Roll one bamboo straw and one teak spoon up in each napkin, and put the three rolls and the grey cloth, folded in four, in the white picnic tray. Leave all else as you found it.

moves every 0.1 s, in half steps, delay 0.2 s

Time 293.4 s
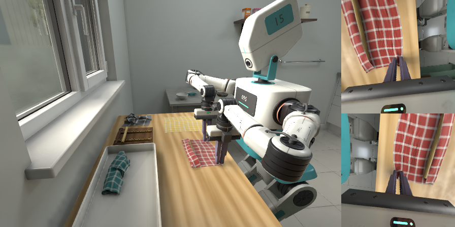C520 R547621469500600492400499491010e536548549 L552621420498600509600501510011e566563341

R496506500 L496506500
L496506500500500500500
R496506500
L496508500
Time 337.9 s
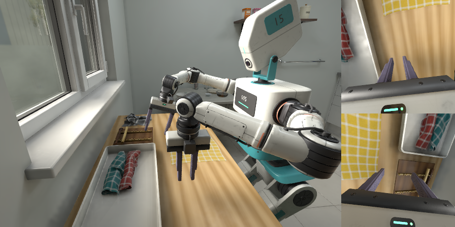C520 R477605466469595497405469490094e533543534 L512606376499600509600501509032e576555334

R427496533499502512496
R435498528499500510500
R444500523499500508496
R452500518501500508500
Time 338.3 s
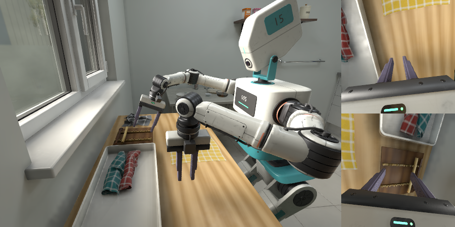C520 R460604474461592496408461491086e532545536 L512606376499600509600501509032e576555334

R459502512499500506496
R463508511500500504500
R463512509500500504496
R465514509499500506500
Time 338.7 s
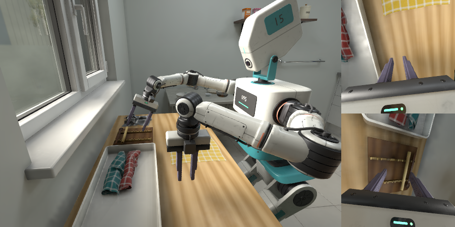C520 R449605478457590496410457491078e532547534 L512606376499600509600501509032e576555334

R467514509499500506496
R473514508
R476512504500500502496
R480512504500500502500
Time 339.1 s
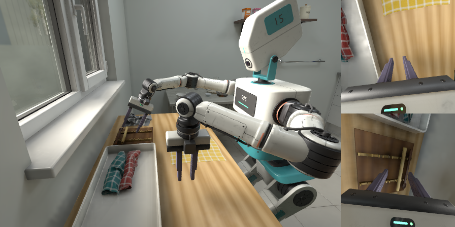C520 R442608480454589496412454491070e531550531 L512606376499600509600501509032e576555334

R486510505500500502496
R492504501
R498500500500500502496
hold
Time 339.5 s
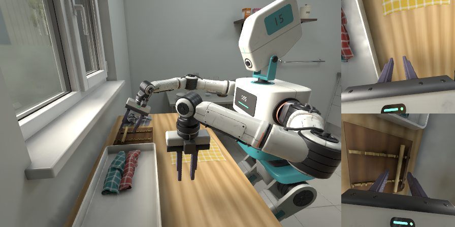C520 R438610481454588496412453491062e530553528 L511606376499600509600501509032e576555334

R500500502500500500496
hold
R500500498500500500496
hold
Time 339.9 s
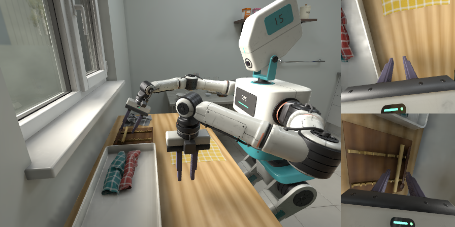C520 R438610481453588496412453491054e530553529 L512606376499600509600501509032e576555334

R500500500500500500496
hold
R500500500500500500496
hold
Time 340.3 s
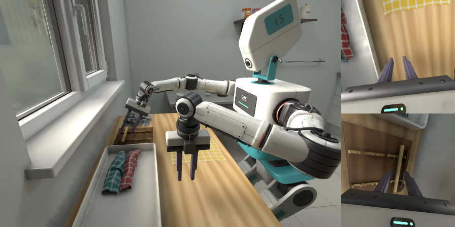C520 R438610481453588496412453491046e530553528 L512606376499600509600501509032e576555334

R500500500500500500496
hold
R500500500500500500496
hold
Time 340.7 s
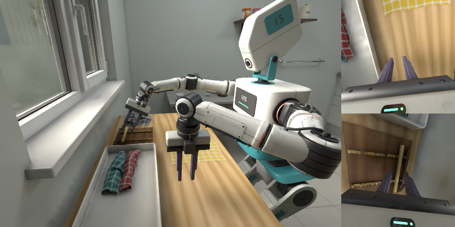C520 R438610481453588496412453491038e530553528 L512606376499600509600501509032e576555334

R500500500500500500496
hold
R500500500500500500496
R500500500500500500494
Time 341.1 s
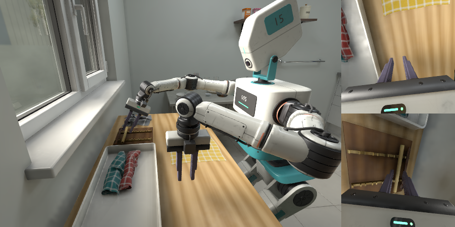C520 R438610481453588496412453491030e530553528 L512606376499600509600501509032e576555334

R500502500
R498504500
R496506500
R496508500
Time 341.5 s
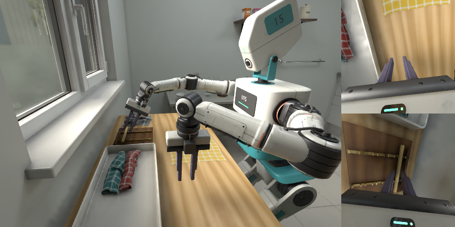C520 R438610481453588496412453491024e530553528 L512606376499600509600501509032e576555334

R496508500
R496508500
R494510499
R494512499
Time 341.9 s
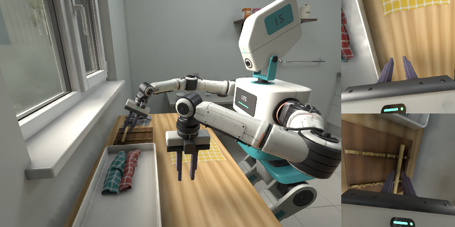C520 R437612481453588496412453491024e530554528 L512606376499600509600501509032e576555334

R494512499
R494512499
R492512499
R492512499
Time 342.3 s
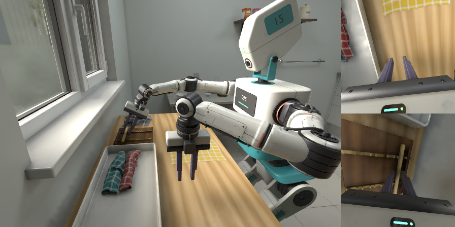C520 R435614481453588496412453491024e529555526 L512606376499600509600501509032e576555334

R496510500
R498506500
R498502500
hold
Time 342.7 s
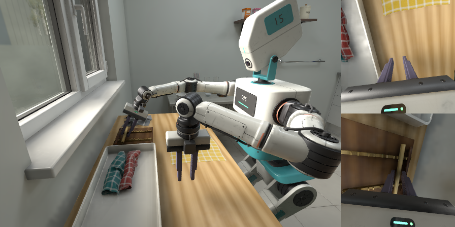C520 R434617481453588496412453491024e529557524 L512606376499600509600501509032e576555334

hold
R500500500500500500497
hold
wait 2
R500500500500500500497
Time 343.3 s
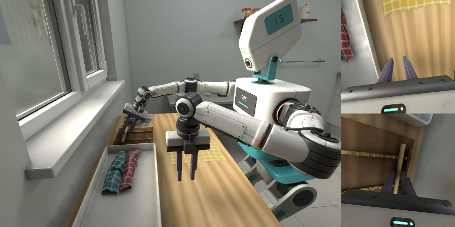C520 R434617481453588496412453491024e529557524 L512606376499600509600501509032e576555334

hold
R500500500500500500497
hold
R500500500500500500497
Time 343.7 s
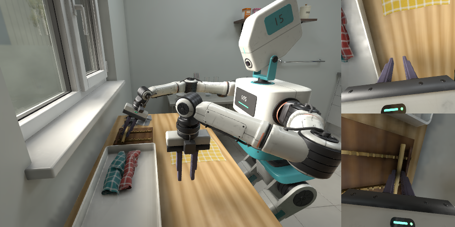C520 R434617481453588496412453491015e529557524 L512606376499600509600501509032e576555334

hold
R500500500500500500497
hold
hold
R500500500500500500497
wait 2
R502490500
R502478500
R504470500
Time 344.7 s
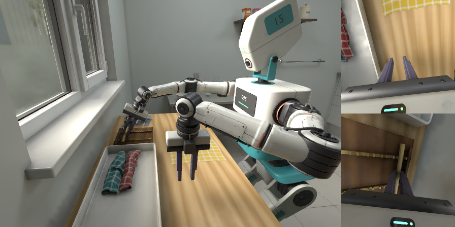C520 R434617481453588496412453491014e529557524 L512606376499600509600501509032e576555334

R504470500
R504472500
R508474501
R518482502500502498500
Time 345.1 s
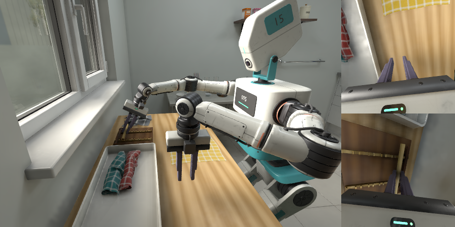C520 R435611481453588496412453491014e529554525 L512606376499600509600501509032e576555334

R528486501500500496500
R542490498501500492500
R558490499501500490500
R573490497501500488500
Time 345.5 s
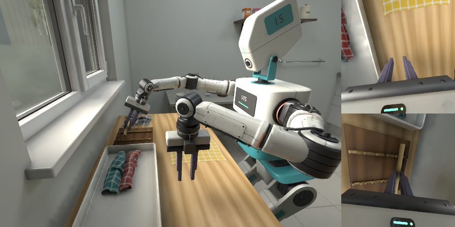C520 R438607481454589496412454492014e530551528 L512606376499600509600501509032e576555334

R583492496501500486500
R587494494501500484500e513478533
R589496494501500484500e512476527
R587498492501500484500e512484525
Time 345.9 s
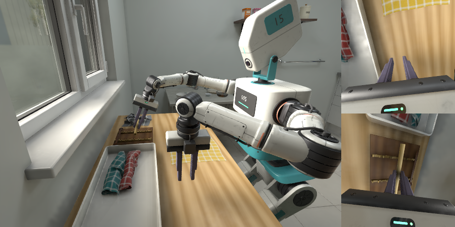C520 R454605480462592497408461491014e532547536 L512606376499600509600501509032e576555334

R583500490501500486500
R582500483501500486500
R582502477501500486500
R585506468501500486500
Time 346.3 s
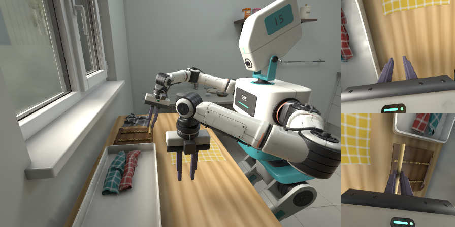C520 R473604478471596498405471491014e534544542 L512606376499600509600500509032e576556334

R590508460501500488500
R591510452501500488500
R589512452501500488500
R583512451501500488500
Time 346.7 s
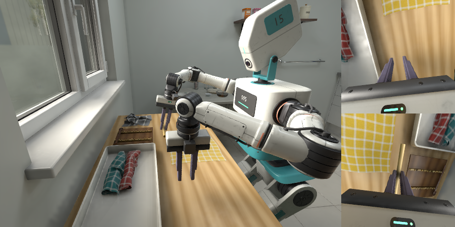C520 R492605471480598498403480491014e535542542 L511606376499600509600501509032e576556334

R575512453501500488500
R560514457501500490500
R547516464499500492500
R537516471499500494500
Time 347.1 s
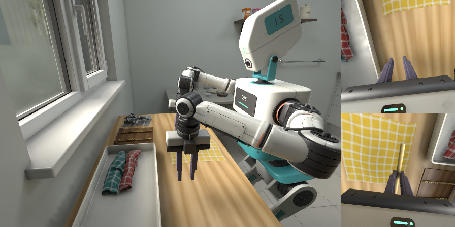C520 R508607462487599499401487490014e533542535 L512606376499600509600501509032e576556334

R528518478500500496500
R522520480500500496500
R518520482500500496500e497504484
R513518485e497504486
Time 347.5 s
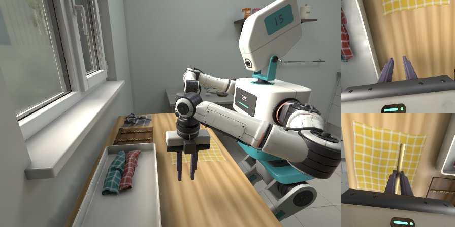C520 R519611454492600500401492491014e532543529 L512606376499600509600501509032e576556334

R509514491498500498500e499502494
R507508495e498504496
Re500500498
hold
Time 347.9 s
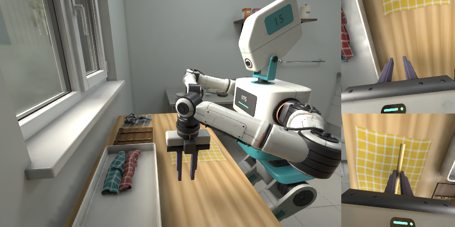C520 R522615451494600500401494491014e531544526 L511606376499600509600501509032e576555334

hold
hold
R500504502500500498500
R500510504
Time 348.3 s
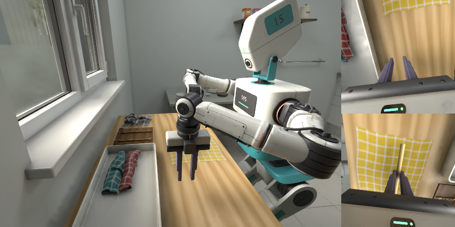C520 R522616451495600499401495491014e531544526 L512606376499600509600501509032e576556334

R498512504500500498500
R500510502500500498500
R500510500500500496500
R500512500
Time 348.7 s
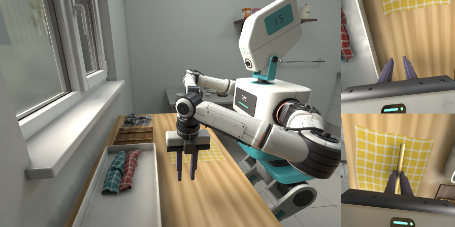C520 R522617451496600500401496490014e531545526 L512606376499600509600501509032e576556334

R500512500500500498500
R500510500500500496500
R500508500
R500506500
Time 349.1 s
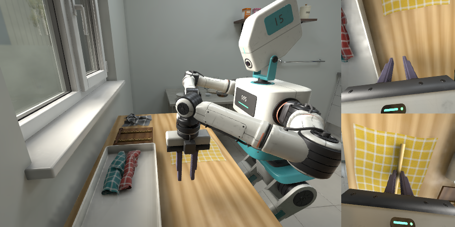C520 R522620451499600500400499491014e531547526 L512606376499600509600501509032e576556334

R500504500
hold
hold
hold
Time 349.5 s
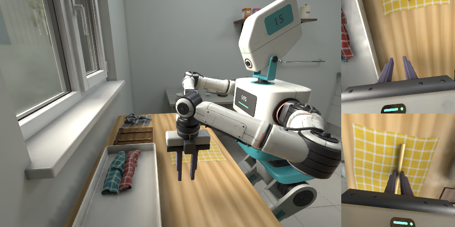C520 R522621451500600500400500491014e530548526 L512606376499600509600501509032e576556334

R500500500500500500507
hold
hold
hold
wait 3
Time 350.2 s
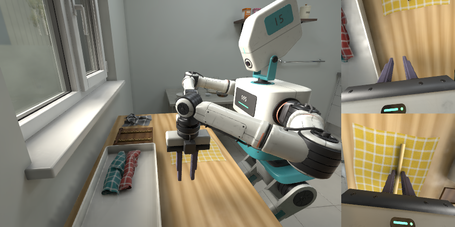C520 R522621451500600500400500491021e530548526 L512606376499600509600501509032e576556334

hold
R500490500
R500482500
R500476500
R498474500
R492472503
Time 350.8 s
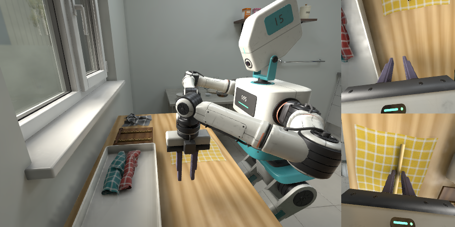C520 R522619451500600500400500491021e531547526 L512606376499600509600501509032e576556334

R485472509502500502500
R472472516499500506500
R460472520499500508500
R452480524499500508500
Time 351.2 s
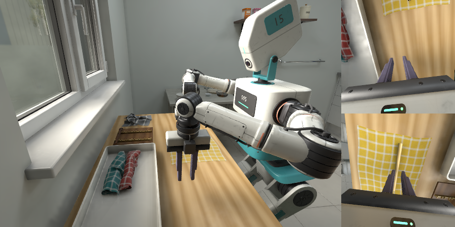C520 R520612453498600500400498490021e531544527 L512606376499600509600501509032e576556334

R448488523499500510500
R439492525499500512500
R427492525499500514500
R419492529499500514500
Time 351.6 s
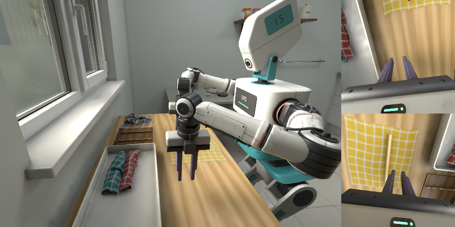C520 R509608458491600499401491491021e532542531 L512606376499600509600501509032e576556334

R413494532499500516500
R407494532498500518500
R403494531498500518500
R401494533500500518500
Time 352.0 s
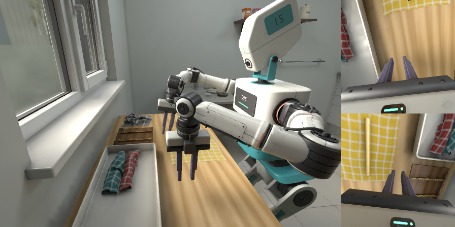C520 R490607464480598498402480491021e533543535 L512606376499600509600501509032e576556334

R399496531500500520500
R401496529498500520500
R405496527498500518500
R411498524499500516500
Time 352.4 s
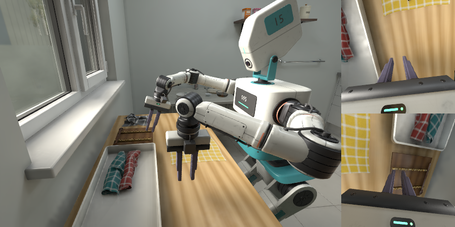C520 R468606471467594497406467491021e532545535 L512606376499600509600501509032e576556334

R420498519499500514500
R428500515499500512500
R437500512499500510500
R441506511499500510500
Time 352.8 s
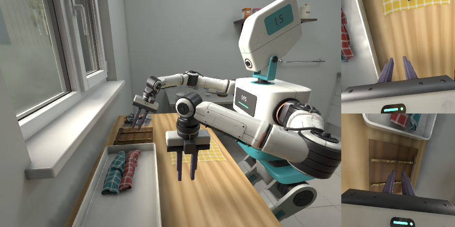C520 R449605477458591497410458491021e531548533 L512606376499600509600501509032e576556334

R445514507499500508500
R451520506499500506500
R455522506499500506500
R463520505
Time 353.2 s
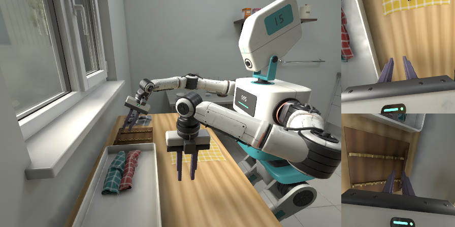C520 R436607479453588496412453491021e530551526 L511606376499600509600501509032e576556334

R474516504500500504500
R486508501
hold
hold
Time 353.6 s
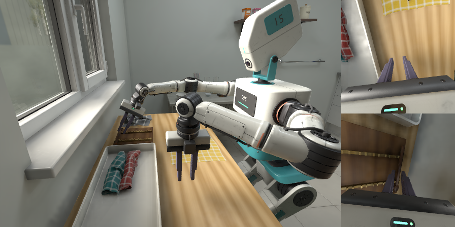C520 R429612480450587496414450491021e529556519 L511606376499600509600501509032e576556334

R500500500
hold
R496504500
R494510499
R492516497
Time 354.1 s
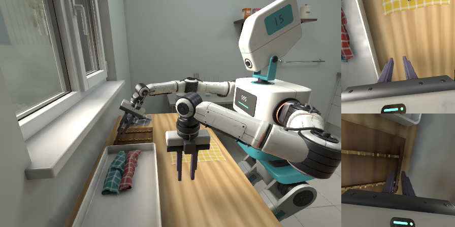C520 R429612480450586496414450491021e529556519 L512606376499600509600501509032e576556334

R488518499
R488516499
R490516499
R492514499
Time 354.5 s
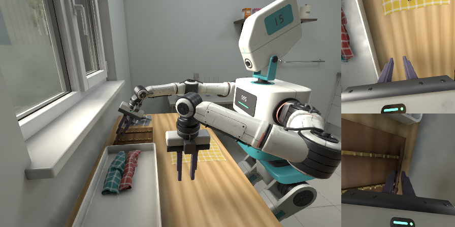C520 R427615480450587496414450492021e529558514 L512606376499600509600501509032e576556334

R494510499
R496506500
hold
hold
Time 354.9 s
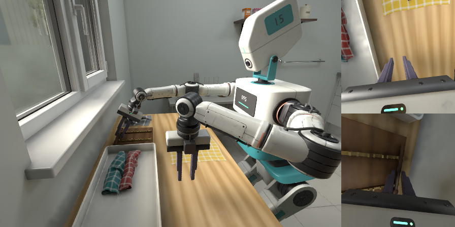C520 R426617480450587496414450491021e530560509 L512606376499600509600501509032e576555334

R500504500500500500497
hold
R500504500500500500497
hold
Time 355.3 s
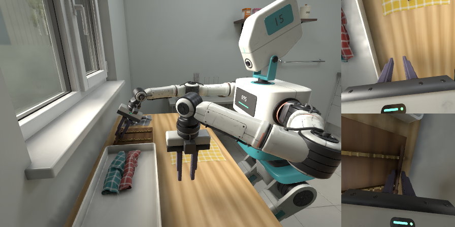C520 R426617480450587496414450491021e530560509 L512606376499600509600501509032e576556334

R498502500500500500497
hold
R500502500500500500497
hold
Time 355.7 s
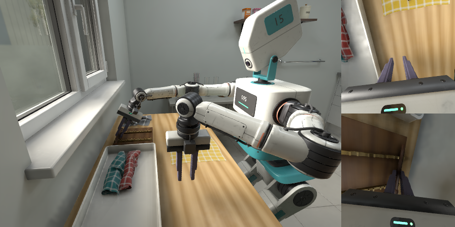C520 R425618480450587496414450491014e530560509 L512606376499600509600501509032e576556334

R500500500500500500497
hold
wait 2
R502490500
R504480500
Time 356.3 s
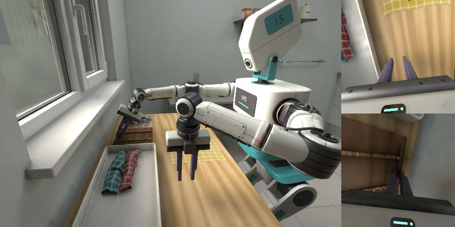C520 R425618480450587495414450491012e530561509 L512606376499600509600501509032e576556334

R504470502
R504468502
R506470501
R510476499
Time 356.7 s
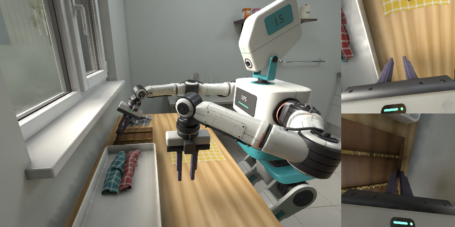C520 R426613480450586496414450491012e529558511 L512606376499600509600501509032e576556334

R520480500500500498500
R532486501500500496500
R548488500501500494500
R566488500501500490500
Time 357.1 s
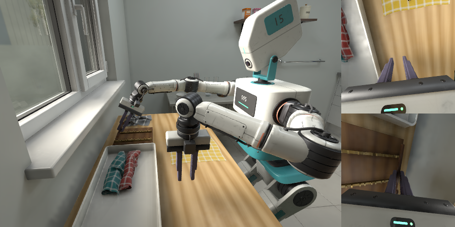C520 R430608480451587496413451491012e529555516 L511606376499600509600501509032e576556334

R580490499501500488500
R589492496501500488500e513470557
R595492495501500486500
R597494495501500484500
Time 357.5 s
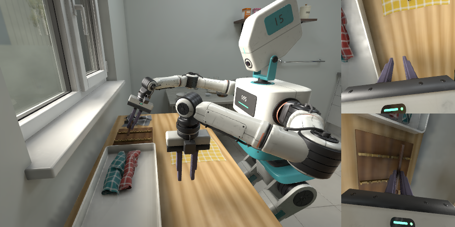C520 R442606480456589496411455491012e530550530 L512606376499600509600501509032e576556334

R591496492499500484500
R587498490499500486500
R584500484501500488500
R583502475501500488500
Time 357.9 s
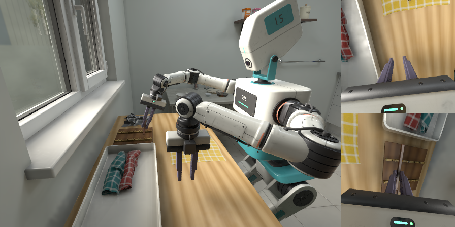C520 R463604479464593497407464491012e533545540 L512606376499600509600501509032e576555334

R586506466501500486500
R588508458501500486500
R589510452501500488500
R585512450501500488500
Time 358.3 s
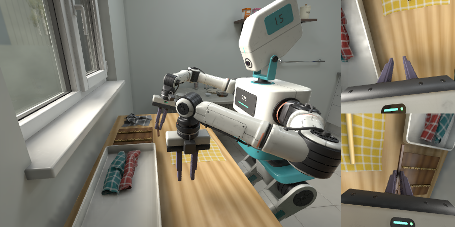C520 R484605472473596498404473491012e535543542 L512606376499600509600501509032e576555334

R579512451501500488500
R571514454501500490500e495492465
R558514459501500492500
R547514466
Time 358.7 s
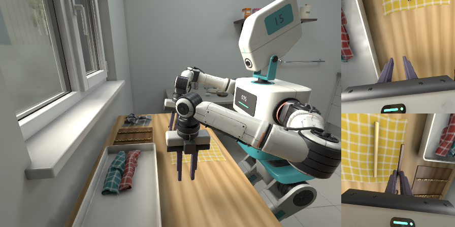C520 R502607462481598499402481491012e533542536 L512606376499600509600501509032e576555334

R535516473498500496500
R524518478
R520520482500500496500
R518520484
